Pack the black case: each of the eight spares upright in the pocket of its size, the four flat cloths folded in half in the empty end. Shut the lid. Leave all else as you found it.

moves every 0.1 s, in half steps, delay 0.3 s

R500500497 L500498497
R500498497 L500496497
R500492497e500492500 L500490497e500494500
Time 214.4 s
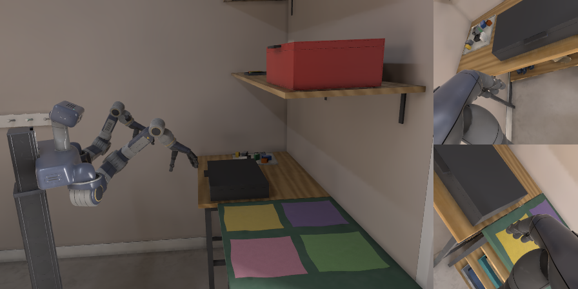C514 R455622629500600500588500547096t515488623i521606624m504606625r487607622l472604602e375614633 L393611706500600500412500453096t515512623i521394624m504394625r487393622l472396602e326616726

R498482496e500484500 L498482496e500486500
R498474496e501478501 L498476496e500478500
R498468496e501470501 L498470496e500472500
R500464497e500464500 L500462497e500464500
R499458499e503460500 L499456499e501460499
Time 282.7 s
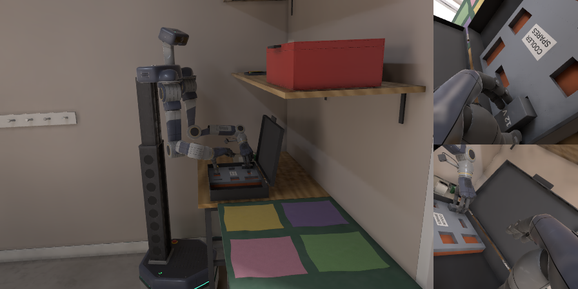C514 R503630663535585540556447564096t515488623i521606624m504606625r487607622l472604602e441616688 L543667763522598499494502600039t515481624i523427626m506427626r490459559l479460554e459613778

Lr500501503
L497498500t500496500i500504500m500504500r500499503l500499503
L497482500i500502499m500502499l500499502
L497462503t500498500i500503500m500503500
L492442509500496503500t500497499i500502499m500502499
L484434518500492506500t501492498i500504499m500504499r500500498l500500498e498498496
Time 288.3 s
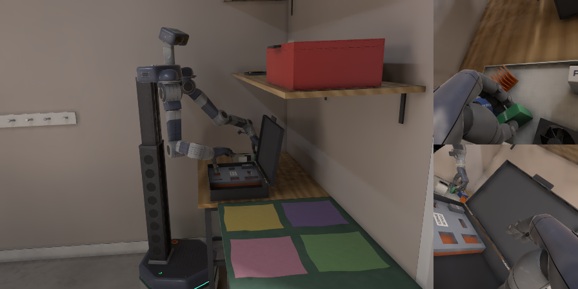C514 R503630663535585540556447564096t515488623i521606624m504606625r487607622l472604602e441615688 L567670830500600500436500577011t515467624i524440626m506441626r490460561l479460555e502596802

L496446499500502500500
L493438496500504500500e509494478
L478438486500506500500r500499498l500499498
L458446472499508499500
L441458460500512500500
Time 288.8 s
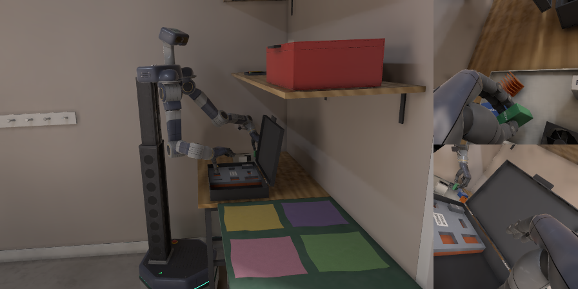C514 R503630663535585540556447564096t515488623i521606624m504606625r487607622l472604602e441615688 L566661830500600500437500578011t515467624i524440626m506441625r490459557l478459552e502596800

L435468455500512500500
L435478455499512501500
L438488455499514501500
L440494456499516501500e452522473
L438496455499516501500e448522474
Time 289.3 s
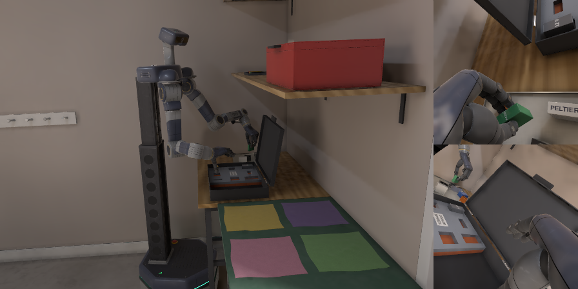C514 R503630663535585540556447564096t515488623i521606624m504606625r487607622l472604602e441616688 L554649821501600500444500583011t515467624i524440625m506441625r490458556l478458551e495601789

L437496451499514501500e439524477
L435496449499514501500
L435494449500516500500
L438496449500516500500
L441498446499514501500
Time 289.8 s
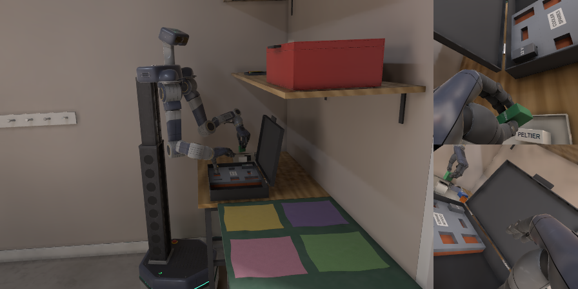C514 R503630663535585540556447564096t515488623i521606624m504606625r487607622l472604602e441616688 L537647808500600500457500590011t515467624i524440625m506441625r490458556l478458551e480608781

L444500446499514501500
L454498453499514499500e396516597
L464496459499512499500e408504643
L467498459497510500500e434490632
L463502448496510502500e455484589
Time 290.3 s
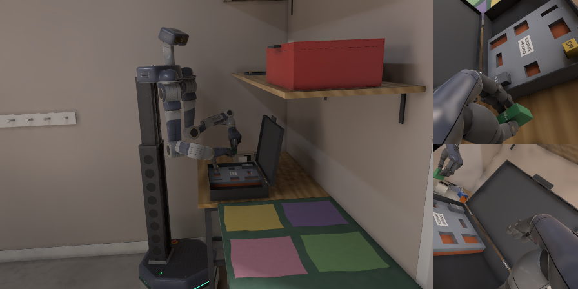C514 R503630663535585540556447564096t515488623i521606624m504606625r487607622l472604602e441616688 L521646794500600501470499595011t515467624i524440625m506441625r490458556l478458551e455615785

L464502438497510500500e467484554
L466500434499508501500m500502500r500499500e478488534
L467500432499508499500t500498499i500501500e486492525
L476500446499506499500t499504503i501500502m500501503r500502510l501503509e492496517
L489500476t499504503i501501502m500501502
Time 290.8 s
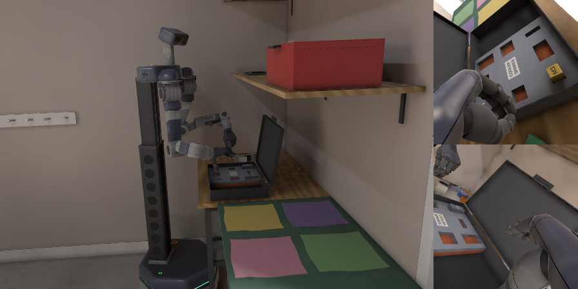C514 R503630663535585540556447564096t515488623i521606624m504606625r487607622l472604602e441615688 L513646780500600500479500598000t516457622i523446624m506447623r490458556l478458551e438613814

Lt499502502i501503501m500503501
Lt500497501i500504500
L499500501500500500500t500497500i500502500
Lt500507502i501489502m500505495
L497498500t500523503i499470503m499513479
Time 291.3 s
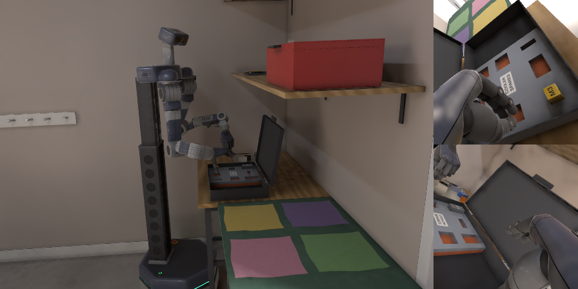C514 R503630663535585540556447564096t515488623i521606624m504606625r487607622l472604602e441616688 L509646771500600499482501598000t515460624i524447626m506449625r490460565l479461559e436612818

Lt498542501i494454500m499512462
Lt500545497i491459496m500504460
Li492475495m501496473
Lt501516496
hold
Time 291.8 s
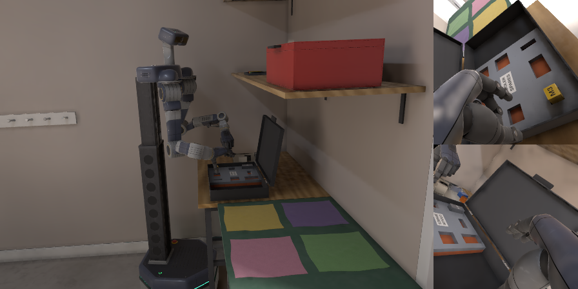C514 R503630663535585540556447564096t515488623i521606624m504606625r487607622l472604602e441616688 L509646771500600500482500598037t514489628i522411629m505463595r490460566l479461559e436612818

Lm500498497
L499500504t500490501i499510501
L502502518500498500500t500483501i499516501
L506502535500496500500t500484501i500515501
L510504552500494500500t500494501i500504501
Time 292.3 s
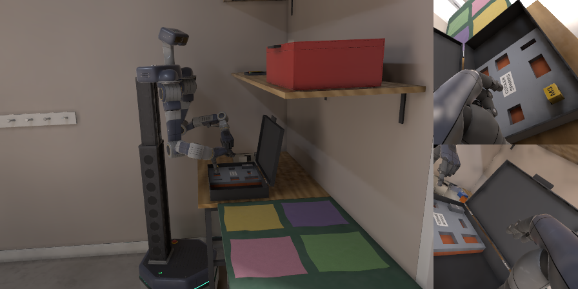C514 R503630663535585540556447564096t515488623i521606624m504606625r487607622l472604602e441616688 L509646771500600500483500598070t515512623i515395624m506457575r490460566l479461559e436612818

L512504562500492500500t500497500i500502500
L512504565500492500500i500502500
L513504566501492499500
L514506564500492500500e512506484
L513504563501492501500
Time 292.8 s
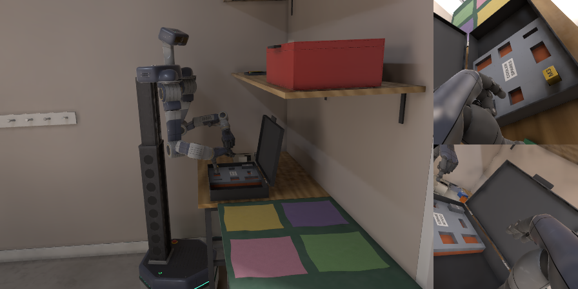C514 R503630663535585540556447564096t515488623i521606624m504606625r487607622l472604602e441616688 L511647783500600499477501597047t515495625i515411626m506456574r490460566l479461559e435612816

L511504556501494501500
L509504546501494499500
L504502534501496499500
L503500524
L501500511500498500500
